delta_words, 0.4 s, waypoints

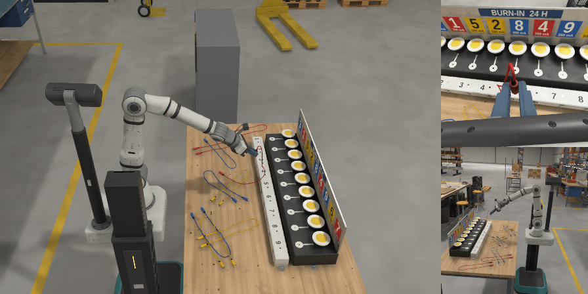R 171 1164 1452, 73 66 19, 26 0 -97, 12. Base. Camera 1480, 1 62 79, 100 -1 0

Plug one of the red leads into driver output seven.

R right 47 down 104 near 111 tipaway 0 close 11
